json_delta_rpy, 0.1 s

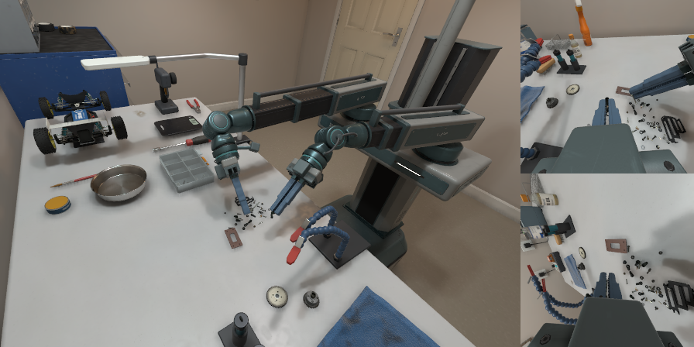R 749 39 805, 2 74 -67, -35 -62 -70, 4. L 693 96 831, 81 19 -56, 21 -98 -2, 4. Camera 1006 419 1277, -49 -63 -61, -83 55 9

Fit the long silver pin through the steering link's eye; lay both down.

{"right": {"position": {"x": -1.7, "y": -0.9, "z": 0.3}, "rotation": {"roll": -0.1, "pitch": 5.5, "yaw": -2.4}, "grip": 0.00}, "left": {"position": {"x": 4.6, "y": -1.9, "z": 3.1}, "rotation": {"roll": -6.6, "pitch": -2.6, "yaw": 6.2}, "grip": 0.00}}
